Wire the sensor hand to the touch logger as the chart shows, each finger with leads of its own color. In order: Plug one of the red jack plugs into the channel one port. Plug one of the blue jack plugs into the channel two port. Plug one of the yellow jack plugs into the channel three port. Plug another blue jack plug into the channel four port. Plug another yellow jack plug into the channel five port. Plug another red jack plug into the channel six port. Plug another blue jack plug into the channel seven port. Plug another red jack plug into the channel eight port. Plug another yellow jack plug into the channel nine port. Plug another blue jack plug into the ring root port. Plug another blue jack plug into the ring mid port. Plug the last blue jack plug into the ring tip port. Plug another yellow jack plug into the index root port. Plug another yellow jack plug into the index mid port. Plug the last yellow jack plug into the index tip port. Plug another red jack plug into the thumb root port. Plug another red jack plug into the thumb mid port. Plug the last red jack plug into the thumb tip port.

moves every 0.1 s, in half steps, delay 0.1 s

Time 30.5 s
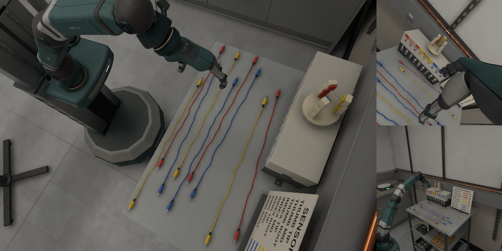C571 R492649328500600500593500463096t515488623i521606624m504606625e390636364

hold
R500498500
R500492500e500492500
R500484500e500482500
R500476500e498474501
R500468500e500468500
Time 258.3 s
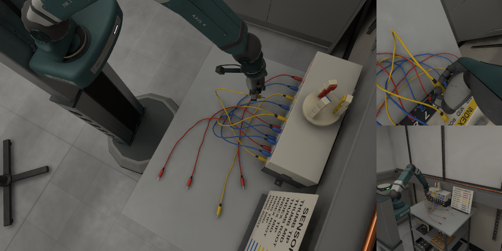C571 R539702330509577437539555574000t518536605i519557607m506545563e464586352

R562516473
R542510479
R522504489
Rt503517491i504482486
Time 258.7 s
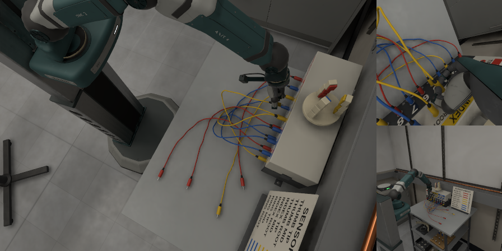C571 R550705325509577437538556574000t518536605i519557607m506545563e469595350

Rt503515492i503483487
Rt502511495i503487490m500500499
Rt501507498i502490493
Rt501505498i502492494
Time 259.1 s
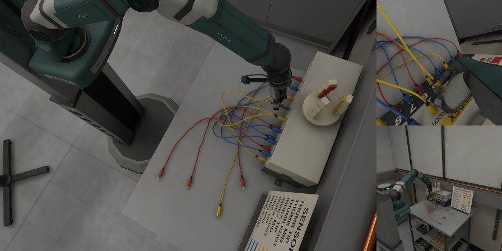C571 R551705325509577437539556574000t518536605i519557607m506545562e469595350

R500500497500498500500t501506498
R505504494499492508500
R509506491499488513500
R505504494499490508500i501491494m500500501
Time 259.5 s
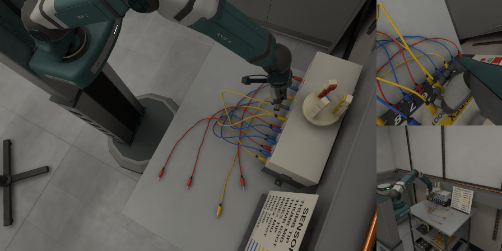C571 R552706324509577437534557575002t518534606i519557607m506545562e470599349

Ri501492494
Ri502492495
hold
hold
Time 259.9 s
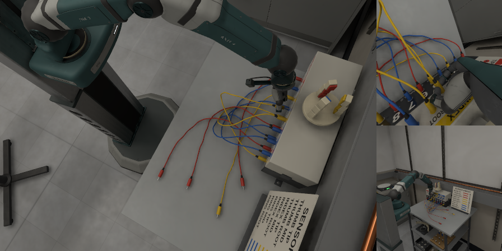C571 R552706323509577437530558575002t518534606i519557607m506545563e470599349

hold
R501500502
R504502502501500502500
R507502500
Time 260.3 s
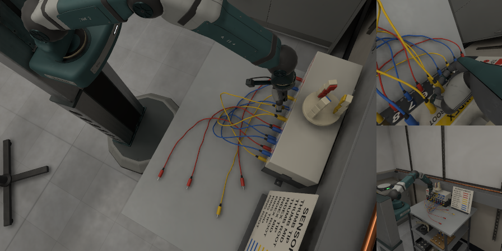C571 R553706324509577437530558575002t518534606i519557607m506545563e470599349

R509500496
R508498494
R508500494
R509498499
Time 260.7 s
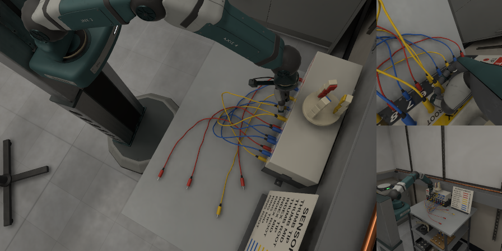C571 R554706323508577437530559575002t518534606i519557607m506545563e471602349

hold
R507496503t500510496i502490494
R507496503t500512494i502488492
R506496501t500514493i501487491
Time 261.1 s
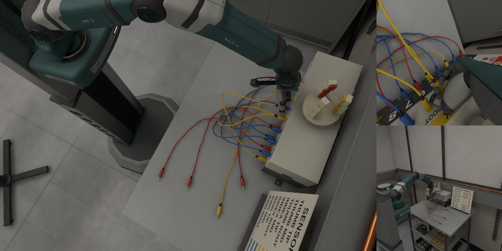C571 R555705323508577437530559575001t520534606i522556606m506545563e471603349

Rt500516492i500486490
Rt501518490i503484488
Rt501518490i504483487
hold
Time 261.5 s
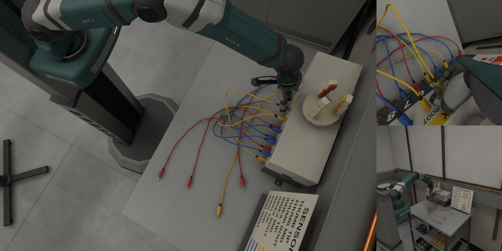C571 R556706323508577437529559575001t519535606i519557607m506545563e471603349

hold
R506496495
R511494492
R515494489
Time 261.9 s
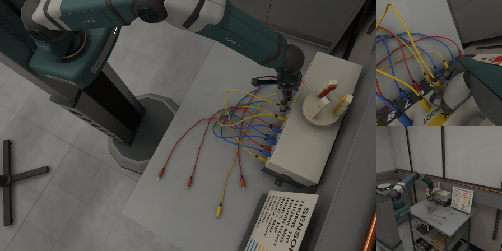C571 R556705323508577437529559575001t519535606i519557607m506545563e472604349

R516494488
R516494488499502498500
R516494488
R516494491t498516492
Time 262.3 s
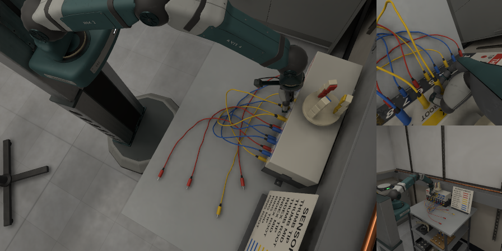C571 R557705322507577437529559575000t521536605i519557607m506545563e472606348

R515494494
hold
hold
R506498498500500500500i505481485
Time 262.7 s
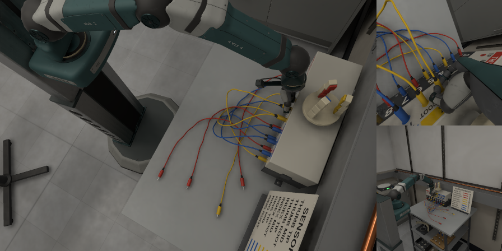C571 R558705322508577437529559575000t521536605i518557607m506545563e472607348

R502500499
R498500501
R497500502t498512494i503485489
Rt500504498i501494497
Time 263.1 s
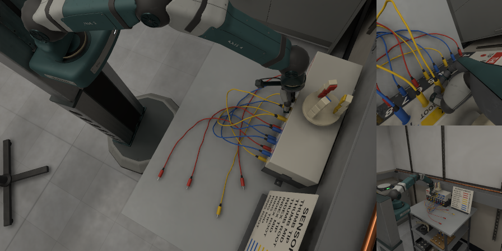C571 R558705322508577437529559575000t520536605i519557607m506545563e472606348

Rt501499500i500501500
Rt501497501i499503500
Rt500496501i499505500
Rt500496501
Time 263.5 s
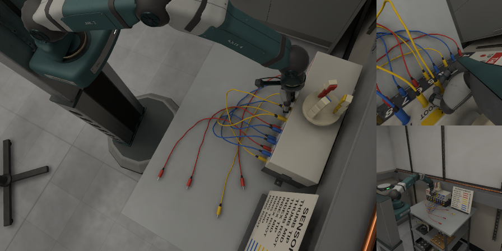C571 R558705322508577437529559575005t520532606i518560607m506545563e472606349

Rt500497500
Rt499499499i500502500m500499504
R498496501t498500499m500498507
R491486511500498500500t498500500m500498508
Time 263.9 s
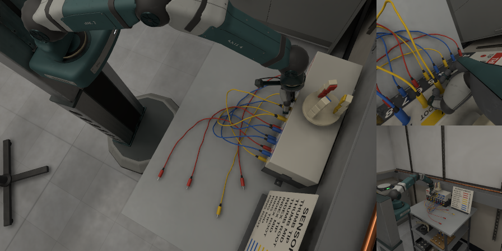C571 R558705322508577437529559575009t520530606i518563607m506544565e472606349

R480474524i500501500m500500506
R460458534500498500500m500501505
R439448532500500497500
R421454510501510494500m500500502
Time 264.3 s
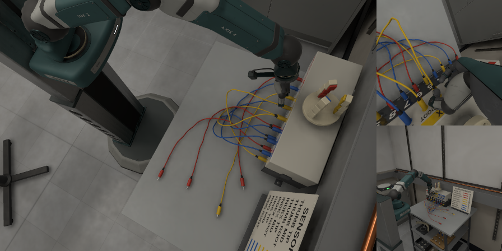C571 R550697328510577437529558576009t518530606i518564607m506544573e467590352

R412472485504522492500
R419492463503530490500
R431506449503532488500t499499500
R439514443503532488500
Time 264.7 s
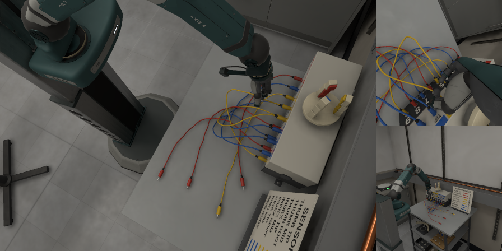C571 R532694322504578437548553569009t518530606i518564607m506544574e457576349

R445518441503532488500
R448518439503534488500
R451518436503534488500
R456518436503532488500
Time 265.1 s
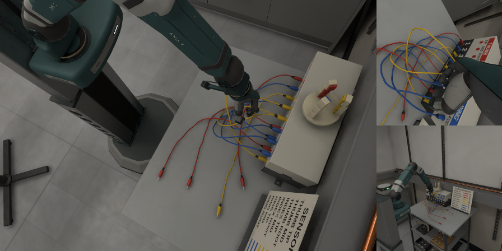C571 R521698309496580440569546556010t517529606i518564607m506544574e453573342

R457520435503532488500
R459520433502532486500
R462520431502532486500
R466518429502532486500
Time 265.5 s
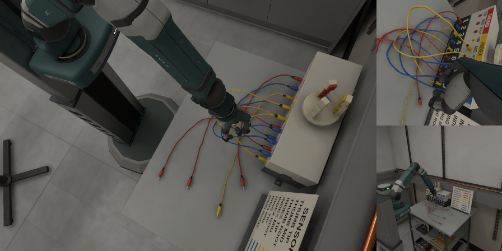C571 R512702295490582443585537538010t517529606i518564607m506544574e451575334

R470518428502532486500
R472520427501532484500
R472520424501532484500
R474520423501532484500
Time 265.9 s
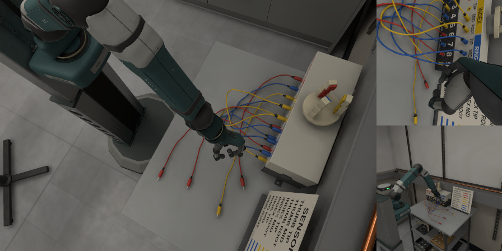C571 R506707280485584448595527516010t517529606i518564607m506544574e449579326

R477520420501532484500
R480522418500530483500
R481524415500530483500
R481530412500530483500
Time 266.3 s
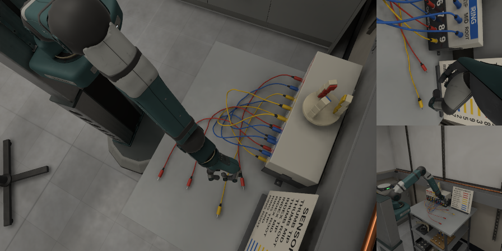C571 R502712262484587453599514494010t517529606i518564607m506544574e447585316

R482538414501530482500
R487554421500528483500
R488566432498522484500
R492564454497514490500
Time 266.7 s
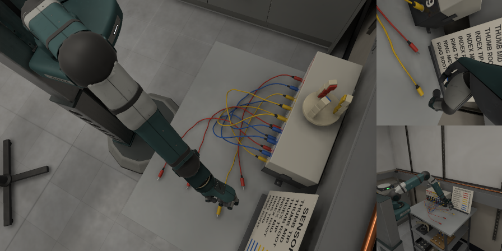C571 R500721247486589457597504475010t517529606i518564607m506544574e446595309

R496550481
R499528496499502498500
R500510500
hold
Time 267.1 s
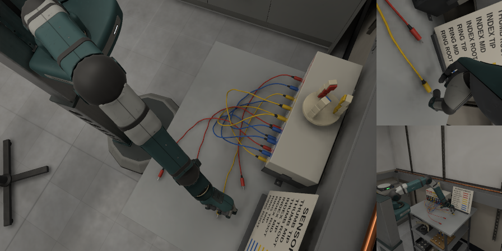C571 R499730243487589457596500471010t517529606i518564607m506544574e447606304

hold
R501520504498496501500
R500540510497494502500
R500540507
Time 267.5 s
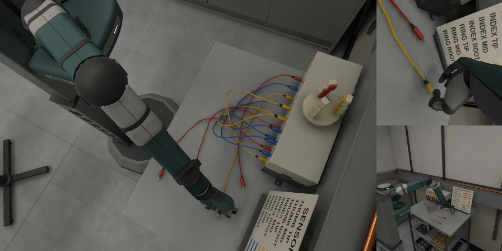C571 R499734243487589456596500473010t517529606i518564607m506544574e448609304

R500528503
R500518500499500498500
R500514500
R500508500
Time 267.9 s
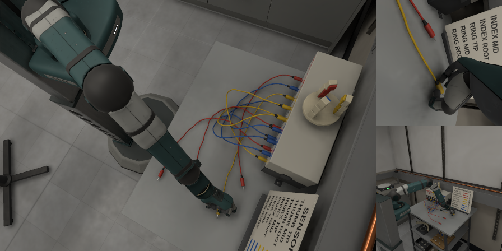C571 R499738243488588455596500473010t517529606i518564607m506544574e448613303

hold
Rt501504501i500497502
hold
Ri500496501
Rt500503500i500495500
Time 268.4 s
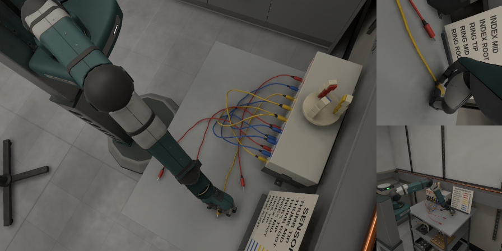C571 R499738243488588455596499473006t517532606i518562607m506543574e448613303

hold
Rt500502500i500496501
Rt501501499i501498499
Rt502509495i502491495m500500497
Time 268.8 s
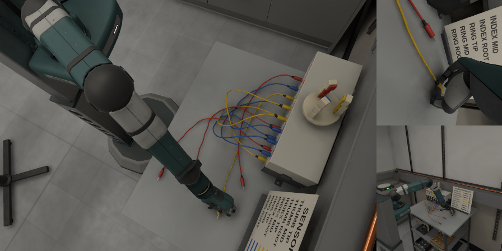C571 R500738244488588455596499473002t517534606i518559607m506543574e448613303

Rt502516490i503485490
Rt502518490i503483490m500500497
Rt502519489i503482489m500500497
Rm500500497
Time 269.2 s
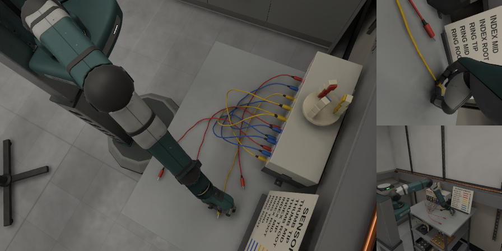C571 R499738243488588455596499473001t518535605i519558606m507544571e448613303

Rm500500497
Rm500500497
hold
R496506501m500500497
R495492504
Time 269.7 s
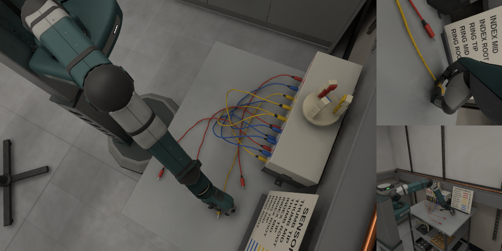C571 R500738243488588455596499473001t518535606i519558607m507544566e448613303

R491474509
R484446526500496503500t502517489i503483489m500501498
R472430547501494504500t502514492i502486492m500501498
R464432566501494504500t501509495i501490495m500501498
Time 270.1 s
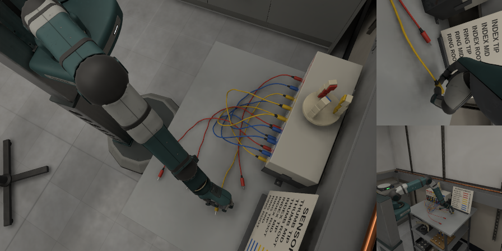C571 R497730248487588454597501475001t518535606i519558607m507544564e447606305

R460444578501492504500t502511494i502488494
R461454585500488507500t502513492i502487492
R461462590501486509500t502515491i502485490
R463468591500486507500t502517490i500484489
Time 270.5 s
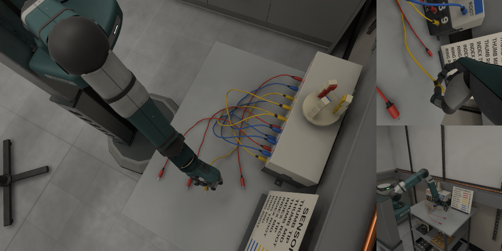C571 R488718267487587453598505483000t517536605i521557608m507545562e444585314

R465470595500484507500t503518489i501482487
R469472597501482509500
R474474600500478510500
R482474602500476510500
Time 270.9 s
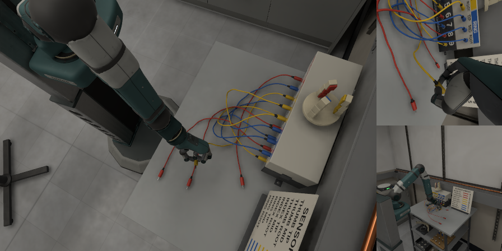C571 R481711288489586451599511496000t517536605i519557608m507545562e443575323

R490474601501472512500
R500474602499470513500
R508476600498466511500
R517478594498466511500
